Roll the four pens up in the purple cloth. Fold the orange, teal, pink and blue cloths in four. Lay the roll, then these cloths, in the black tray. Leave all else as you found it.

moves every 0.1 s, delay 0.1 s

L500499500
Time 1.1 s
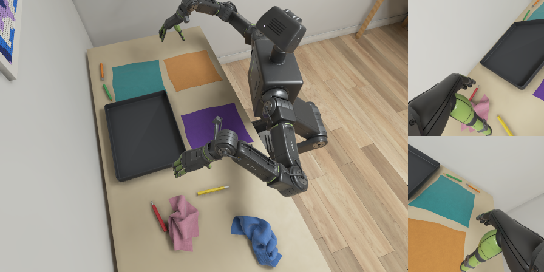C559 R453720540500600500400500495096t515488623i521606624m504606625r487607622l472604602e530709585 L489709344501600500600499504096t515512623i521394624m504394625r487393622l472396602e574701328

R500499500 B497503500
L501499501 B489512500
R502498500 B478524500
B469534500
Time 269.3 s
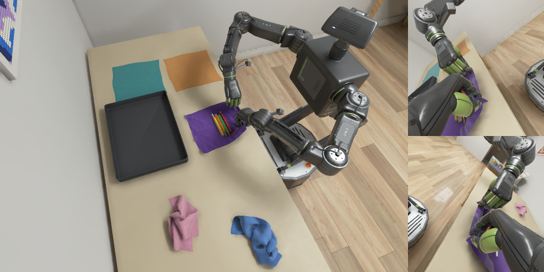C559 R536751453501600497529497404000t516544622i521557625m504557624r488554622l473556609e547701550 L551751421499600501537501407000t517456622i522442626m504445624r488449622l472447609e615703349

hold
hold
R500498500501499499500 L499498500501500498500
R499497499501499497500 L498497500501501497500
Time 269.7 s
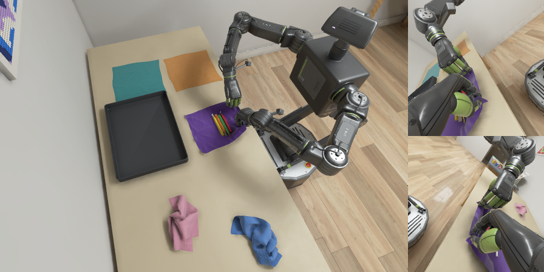C559 R536751453501600497529497404000t516544622i521557625m504557624r488554622l473556609e547701550 L551751421500600501537501407000t517456622i522442626m504445624r488449622l472447609e615703349

R498497498502498495500 L497497499502502495500e494497504
R497496499503497494500 L496496498503502494500
R497495499503497493500 L495495498503502493500
R497495498503497493500 L496495499502502493500
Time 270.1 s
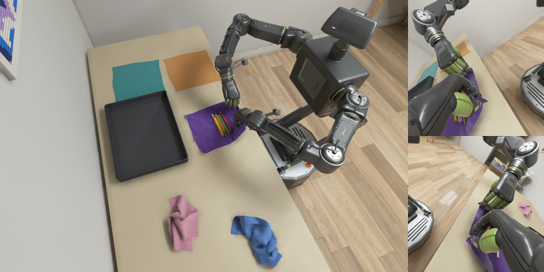C559 R535749452509600501532498405000t516544622i521557625m504557624r488554622l473556609e546701546 L549750421508600505535502406000t517456622i522442626m504445624r488449622l472447609e613703351

R498496498503497494500 L497495499502502494500
R499496499502498496500 L498496499502502496500
R500497500
hold
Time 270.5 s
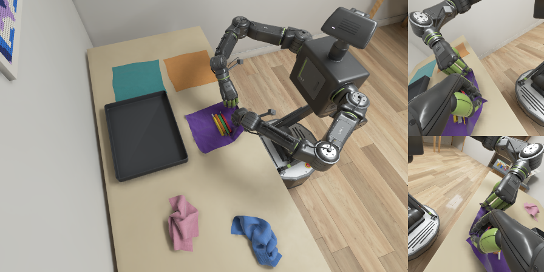C559 R535748452517598505535498406000t516544622i521557625m504557624r488554622l473556609e544702541 L548748420516598507532502405000t517456622i522442626m504445624r488449622l472447609e609704354

hold
B504500500
B515499501
B529498501
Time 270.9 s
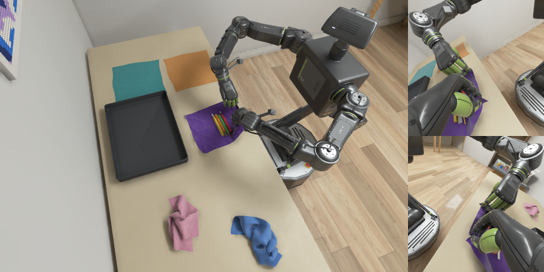C559 R534748452517599505535499406000t516544622i521557625m504557624r488554622l473556609e544702541 L548748420515599507532502405000t517456622i522442626m504445624r488449622l472447609e608704354

B538497502
B539498502
B532498502
B517499500
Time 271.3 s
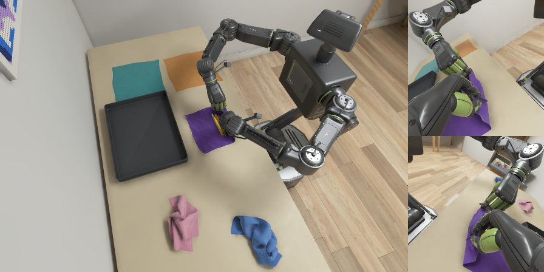C559 R516749446517598505535499407000t516544622i521557625m504557624r488554622l473556609e526702535 L529749414516598507533502406000t517456622i522442626m504445624r488449622l472447609e592704349

hold
hold
hold
hold
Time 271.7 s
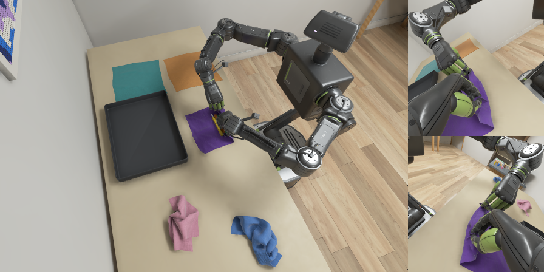C559 R517747446516599505535499407000t516544622i521557625m504557624r488554622l473556609e525702536 L531747415515599507533502405000t517456622i522442626m504445624r488449622l472447609e591703348

hold
hold
hold
hold
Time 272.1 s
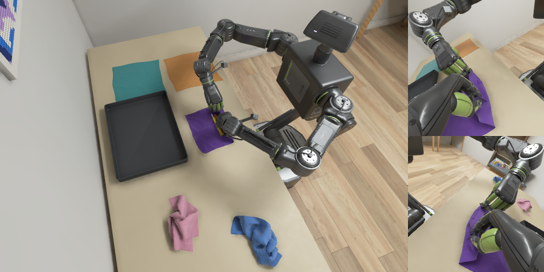C559 R516748446517598505536499407000t516544622i521557625m504557624r488554622l473556609e525702535 L530748414516598507533502405000t517456622i522442626m504445624r488449622l472447609e591704348

hold
hold
R498500499501499497500 L498500499501501497500
R497500498503498494500 L496500498502502494500
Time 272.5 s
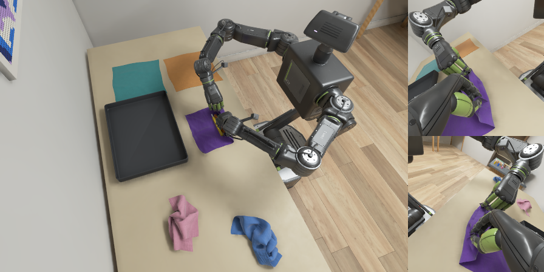C559 R516748446517598505536499407000t516544622i521557625m504557624r488554622l473556609e525702535 L530748414516598507532502405000t517456622i522442626m504445624r488449622l472447609e591704348

R494500497504498491500 L494501498503502490500
R492501496505498488500 L492501497504503488500
R492502496505497487500 L491502496504503487500
R492502496505497487500 L492503496504503486500
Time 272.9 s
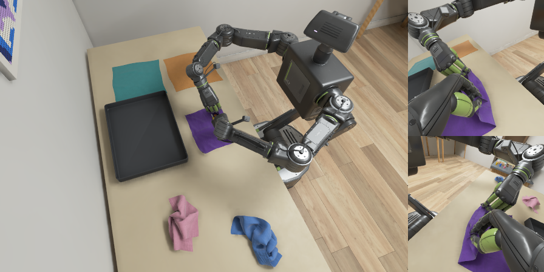C559 R513749445534593513539498408000t516544622i521557625m504557624r488554622l473556609e523705524 L526749413534593512529501404000t517456622i522442626m504445624r488449622l472447609e583707355

R492503497505498488500 L492504497504502487500
R492504497505499489500 L492504497503501488500
R493505497505500490500 L494506497503500490500
R495505497504500492500 L495507498502500492500
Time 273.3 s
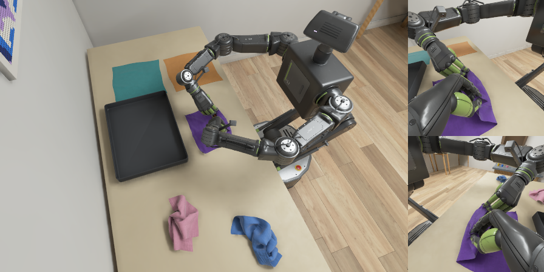C559 R510750443548586519540498408000t516544622i521557625m504557624r488554622l473556609e522708515 L524750412549586515527501404000t517456622i522442626m504445624r488449622l472447609e577709362

R496506498503500494500 L495507498502500493500
R497506499503500495500 L497506499501500494500
R498505500502499496500 L498505500501500496500
R499504500501499498500 L499503500
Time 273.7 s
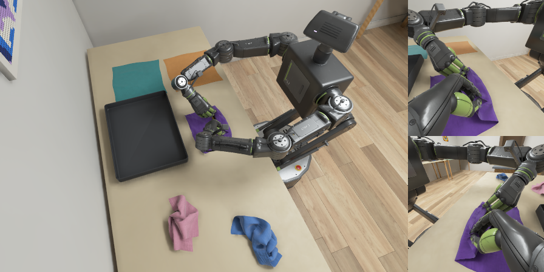C559 R508753443557579523540498409000t516544622i521557625m504557624r488554622l473556609e523712504 L521754411558579518528501404000t517456622i522442626m504445624r488449622l472447609e571713371

L501502500500501499500
hold
L501499501500500500500
hold
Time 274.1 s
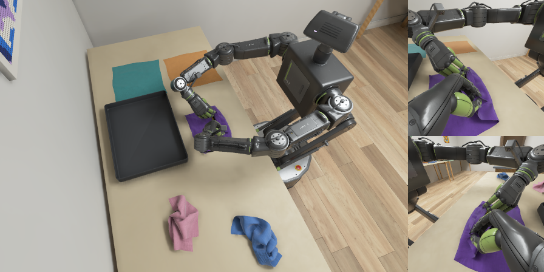C559 R508754443557579524541498409000t516544622i521557625m504557624r488554622l473556609e524712503 L521754411559579517527501404000t517456622i522442626m504445624r488449622l472447609e570713372

hold
R501499501t501511496i499492497 L502499499t500491497i499509497m500503499r500499500l500499500
R501499502t501510496 Lt499502500i499502498m500498500r500493500l500494500
R500499503t501505498i500494498m500499500r500502500l500501500 L502499498t498509502i499498499m500495501r500492500l501493500
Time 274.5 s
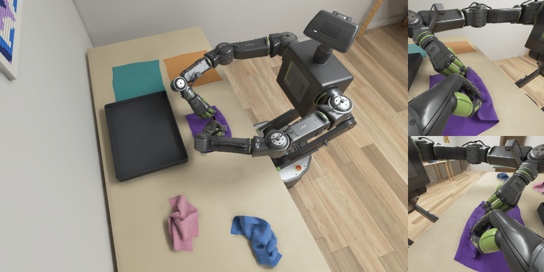C559 R508754443557579524541498409000t515544622i521558625m504557624r488554622l473556609e524712503 L521754411559579518527501404000t517456622i521442626m504445625r488449622l472447609e571713372

R500498503t500494501i500501500m500504501r500507500l499506500 L502499497t499513502i500495500m500493501r500490500l500491500
R500498503t500487502i500505500m500506501r500508500l499509500 L502499496t499513502i500493501m500493501r500492500l500492500
R500498504t500485502i500507500m500507501r500509500l500507500 L502498497i500494501m500494500r500493500l500492500
R498496504499501502500t500486502i500510501m500508501r500509500l500509500 L501495497499499502500t500507500i500494500m500494500r500493500l500492500
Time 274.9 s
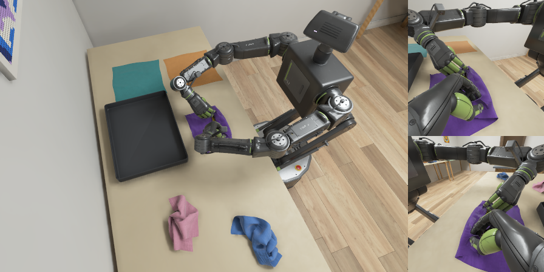C559 R508753444557579524541498409009t515536623i521560625m504561625r487561622l472563609e523712503 L522754409559579518527501404017t515469624i521437626m504437626r488437621l472436609e571713371

R497493504498501504500t500492501i500506501r500506500 L501492496499499505500t500504500
R497488503497502507500t500493500i500507500m500507500r500507500l500508500e497488513 L500488495498498508500t500506500i500494500m500494500r500494500l500494500e507488486
R496485502496503510500i500504500e498486520 L498486494497497510500
R495485502495503512500t500494500i500506500m500506500r500506500l500506500 L497484494496498512500t500506500i500494500m500494500r500494500l500494500
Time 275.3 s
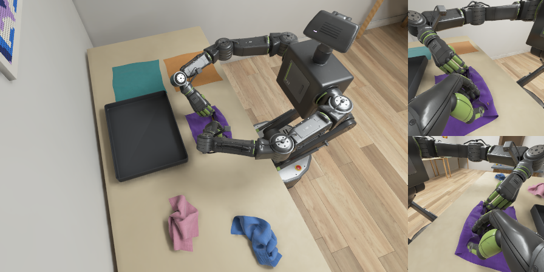C559 R505750445551584520539498408030t515525624i521569625m504569625r487570622l472572609e523710508 L521751407552584517529501404029t515475624i521431626m504431625r488430621l472428609e573711367

R494487502495502512500t500495500i500505500r500505500l500505500 L496485494496498513500
R493487501495502512500t500495500i500505500m500505500r500505500l500505500 L495487494496498513500t500505500i500495500m500495500r500495500l500495500
R494488501495502512500t500495500i500504500m500504500r500504500l500504500e501488517 L495488494496498512500t500505500i500496500m500496500r500496500l500496500
R494489501495502512500t500496500i500504500m500504500r500504500l500504500e500488514 L496489495495498512500t500505500i500496500m500496500r500496500l500496500
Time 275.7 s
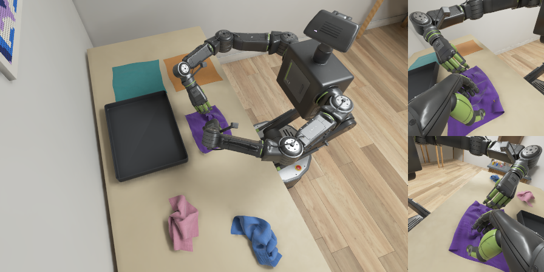C559 R502745445535593512536498407041t515519624i521575625m504575625r487576622l472578609e522705517 L518746404534593513531502405041t515481624i521425626m504425625r488424622l472422609e578705360

R493490501495501512500t500496500i500504500m500504500r500504500l500504500e502490514 L495489494495498513500t500505500i500496500m500496500r500496500l500496500
R493491500495501512500t500497500 L495490494496499513500
R493492499495501512500i500502500r500502500 L495491494496499512500i500498500m500498500r500498500l500498500
R494494499496501510500 L495493496496499509500
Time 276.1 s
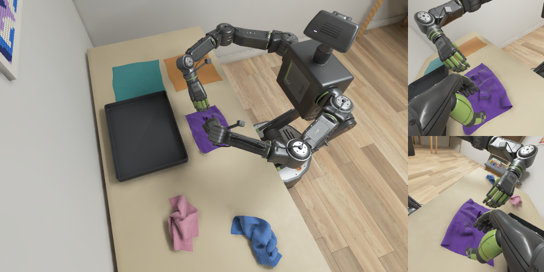C559 R498742445518598505534498406050t515514624i521579625m504580625r487580622l473582609e523700524 L515742402516598507533502406050t514486624i521421626m504421625r488420621l472418609e583702355

R496495499497501507500t500499500 L496495497497500507500i500499500
R498497500499500504500
hold
hold
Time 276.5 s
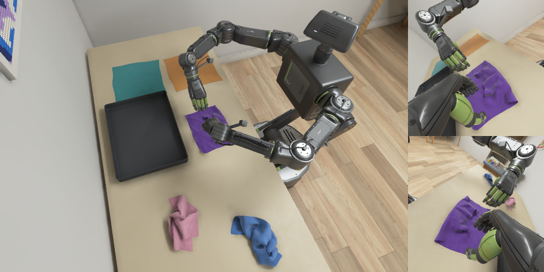C559 R495740445509600502534498406051t515514624i521580625m504580625r487581622l473582609e524699527 L513741400508600504533501406052t514487624i521420626m504420625r488420621l472417609e585701354

hold
R497501498499500501500m500501500l500501500e499498497 L496501499500499501500m500499500r500499500e498497502
R492503494499501502500t500499500i500501500r500501500 L490503497499499503500t501501500i500499500l500499500
R486506490498501504500 L484506494498499504500
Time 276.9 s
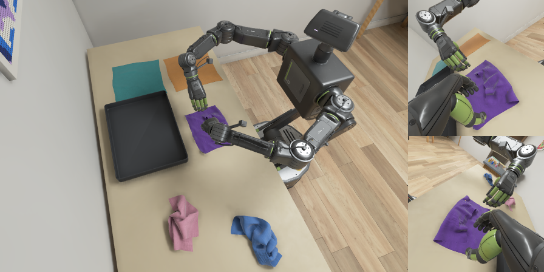C559 R493741443507600501534498406052t515513624i521580625m504581625r487581622l473583609e523698525 L510741400506600504534502406052t515487624i521420626m504419625r488419621l472417609e584700354

R482510488498501504500m500501500 L480510492498499504500m500499500r500499500
R481510487498501504500 L478511492499499505500
R483512488498501504500 L479513494499499504500
R487513490 L484514495
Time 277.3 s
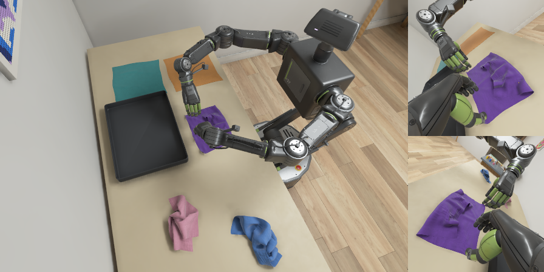C559 R485746438502600498532497405053t515513624i521581625m504581625r487581622l473583609e523701518 L501747397500600502535502407053t515487624i521419626m504419625r488418621l472417609e580703359

R491513492499501501500 L488513497
R493514494 L490514498500499501500
R495514495500501500500 L492514499
R497512496500501500500 L495512500500499500500
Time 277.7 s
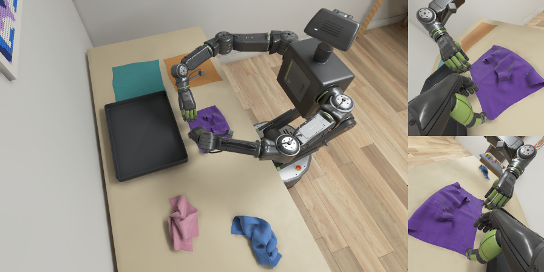C559 R481752435501600497531497405053t515513624i521581625m504581625r487581622l473583609e522705512 L495753395499600502536502407053t515487624i521419626m504419625r488418621l472417609e576707364

R499509498 L499509501
R501504499 L500504501
hold
hold
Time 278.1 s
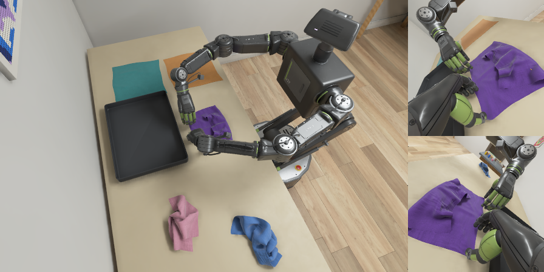C559 R481755434501600497531497405053t515513624i521581625m504581625r487581622l473583609e523707511 L494756395499600502537502407053t515487624i521419626m504419625r488418621l472417609e575708365

hold
R500500500500501500500m500499500 L502500501m500501500r500501500
R500503499500503500500t500501500r500498500l500499500 L502502501t500499500r500502500l500502500
R500506498500504500500t500506500i500497500m500498500e500500499 L502505501t500494500i500503500m500502500
R500507498500504500500t500501500i500499500m501500500l500499500 L502507501t500499500i500501500m500501500
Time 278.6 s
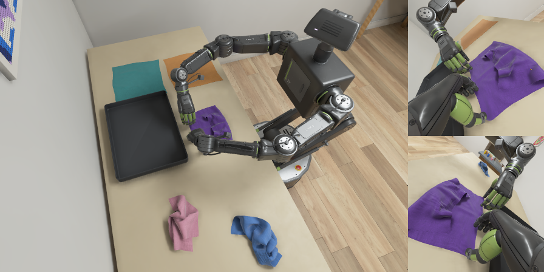C559 R480756434501600497529497404053t515513624i521581625m504581625r487581622l473583609e523707511 L495757396499600502537502407053t515487624i521419626m504419625r488419621l472417609e575708365

R500505499t500505500i500497500m500498500 L502506501t500495500i500503500m500502500
R501505500t500498500i501500500m500499500 L502505501t500502500i500500499m500501500
R501504500i501500500 L501503501i500500499
R501504501i500501500 L501503501i500499500
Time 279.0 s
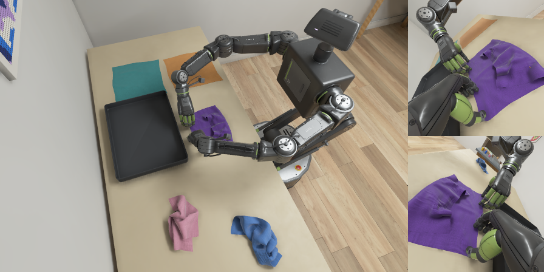C559 R480759433501600497526497403047t515517624i521578625m504579625r487580622l473582609e523708511 L495760396499600502537502407047t515483624i521422625m504421625r488420621l472418609e575710364

R501504501 L501503501
R501505501 L501503500
hold
Rt501498501
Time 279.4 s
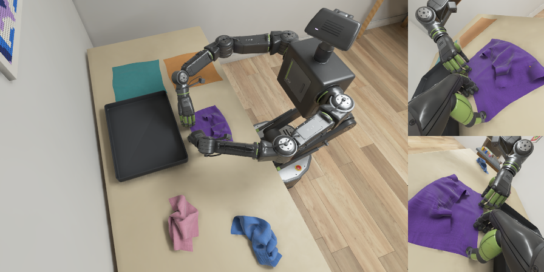C559 R480759433501600497526497403049t515515624i521579625m504579625r487580622l473582609e523708510 L495760396499600502537502407049t515485624i521421625m504421625r488420621l472418609e575710365

Lt500501500
hold
Rt501497500
L501503500
hold
R500504502
R500503502
hold
R501503502t500496501 Lt500501501
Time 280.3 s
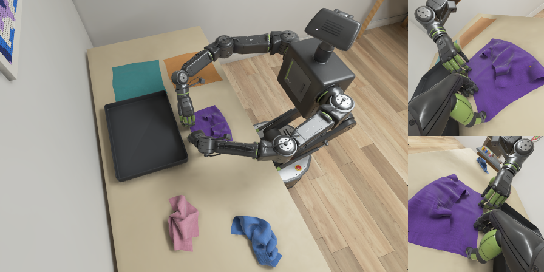C559 R480759433501600497526497403049t515515624i521579625m504579625r487580622l473582609e523708510 L495760396499600502537502407050t515486624i521421625m504421625r488420621l472418609e575710365

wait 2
L501503499
hold
Rt500499500r500496500l500495500 Lt499500500r500504500l500504500
R500503501500500500500t500505500i500497500m500498500r500494500l500493500 L501503500t500494499i500503500m500502500r500506500l500506500
R501503500501500500500t500504500i500496500m500496500r500497500l500497500 L501503501t500488498i500506499m500504499
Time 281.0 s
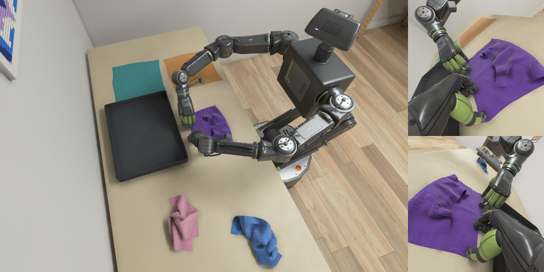C559 R480759433501600497526497403050t515514625i521579625m504579625r487579622l473581609e523708510 L495760396499600502537502407049t515485625i521421625m504421625r488421621l472419609e575710365

Rt500506500i500497500m500498500r500497500l500497500 L500503502t501481497i500510499m500506499r500504500
R502503499t500504500i500496500m500496500r500499500l500499500 Lt502480496i500510499m500506499r500503500l500503500
R502503499t500507499m500498500r500496500l500496500 L500502502t501485497i500509499m500506499r500504500l500504500
R502503498t501515497i500493499m500496499r500496500l500496500 L501501502i500506499m500506499r500506500l500506500
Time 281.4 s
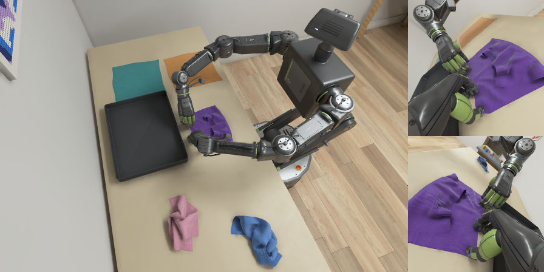C559 R480759433501600499526499403043t515517625i521575625m504575625r487574622l473576609e523708510 L495761397499600502537502407022t516466621i521431624m504428624r488427621l472425609e575711365

Rt502522495i500489498m500494498r500495500l500496500 L501501501t499500501i500503500m500504500r500506500l500506500
R502503499m500494499r500496500l500496500 L501501501t499504502m500503501r500505500l501505500
R502502499t501512497i500492498m500494499r500496500l500496500 Lt499506502i500499501m500500501r500502500l501502500
R502501499t500506499i500495499m500495500r500496500l500495500 L501501501t499509502i500495501m500498501
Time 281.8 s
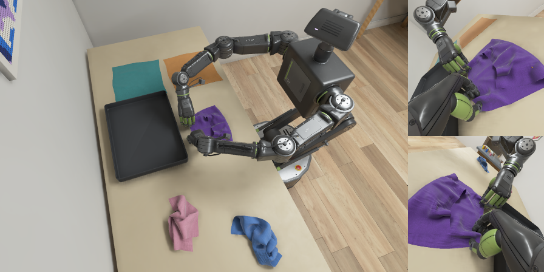C559 R480760432501600498526498403016t517536621i521565624m504569624r487569622l473571609e523708509 L494761397499600502537503407014t516464622i521436624m504433624r488434622l472432609e575711365

Ri500496500m500496500r500495500l500495500 L500501502t499512503i500496502m500499502r500497500l500497500
R501500499t500502500i500497500m500497500r500496500l500496500 Lt500509502i500496501m500498501r500501500l499500500e497497503
R501500499i500497500m500498501r500496500l500496500 L501502501t500499501i500502500m500501500r500503500l500503500
R501500499t500503500i500497500m500497501r500497500l500497500 L501503501t501490498i500507498m500503499
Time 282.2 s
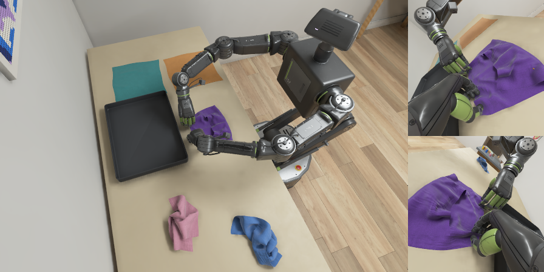C559 R481760431501600498526498403004t517542620i521559623m504563623r487563622l473565609e523708509 L494760398499600502537502407023t515470623i521432625m504432625r488434622l472431609e574710366

R501500499r500497500l500497500 Lt502482495i500511497m500505498
R501500499t500504499i500497499m500497500r500497500l500497500 L500502502r500502500l500502500
R501500499t500504499i500496499m500498500r500497500l500497500 L500501502t501490497i500506499m500503500r500502500l500502500
Rt500505499m500498500r500497500l500497500 L500500502m500502501r500502500l500502500
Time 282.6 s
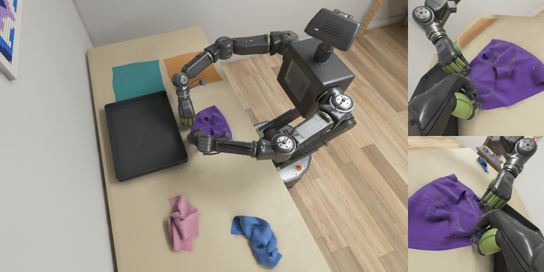C559 R481760430501600498526498403000t517543620i521558623m504560623r487560622l473562609e523708508 L494761399499600502537502407002t517456620i521441623m504436623r488437622l473435609e574710366

R502500499t500506498i499495499m500498500 Lt500495499i499503500m500502501r500502500l500502500
Rt501507498i499494499m500498500r500498500l500498500 L500501502t500494498i499504499m500502500r500503500l500503500
R502501498m500497500r500498500 L500501502i499505499m500503500r500503500
R501501498t501508497i500493498l500498500 L500501503t501493498i500506499r500503500l500503500
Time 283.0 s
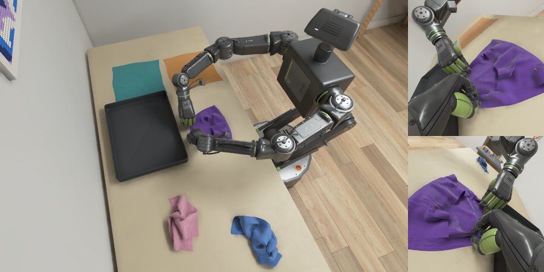C559 R481760430501600498526498403000t516543621i521557624m504558623r487557622l473559609e523708508 L494761399499600502537503407000t516455620i521441624m504439624r488440622l473438609e574710367

Rt501509497i500493498m500497500r500498500
Ri500492498l500498500 Lt501492497i500506498m500502500r500502500l500502500
R502501500t501510496 Lt501491497i500507498r500502500l500502500
Rt501511496i499491497m500497499r500498500l500498500 Lt501491496m500502499
Li500508498m500502499
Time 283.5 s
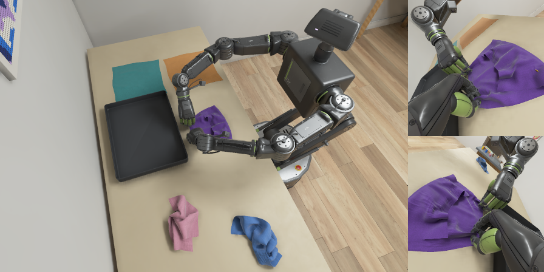C559 R481760429501600498526498403000t516543621i521556625m504555624r487554622l473556609e523708507 L493761400499600503537503407000t516455621i521442624m504442624r488444622l473442609e574710367

R501501500 Lt501490496r500501500l500501500
Rt501512496l500499500
Rr500499500 L501502501m500502500
Ri500490497 Li499508497r500501500l500501500
Rm500497499l500499500
Rt501512495
R502502500i499489496m501496499r500499500 Li499509497
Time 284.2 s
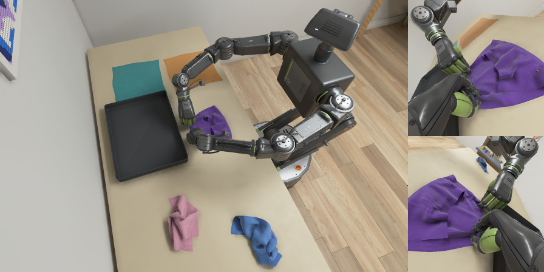C559 R481760429501600498526498403000t516543622i521557625m504554624r487552622l473554609e523708507 L493761400499600503537503407000t516455621i521443624m504444624r488445622l472443609e574710367

Rt501513495l500499500
L501501501
R502500501 L501499501m500502499
R502497501r500499500 L502497501t501489495
R504494502500499500500 L503493501r500501500
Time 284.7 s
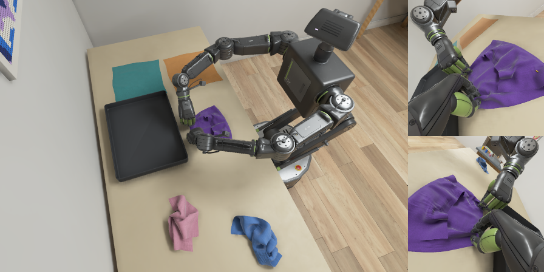C559 R481760429501600498526498403000t516543622i521557625m505554624r487551622l473553609e523708507 L494761400499600502537503407000t516455621i521442625m504444624r488445622l472444609e574710367

R505490502i499488496 L504489502
R505487503500499501500 L505487503499500500500t502489496
R506487503 L505487502
R506487502t501514494l500499500 L506486502499499501500l500501500
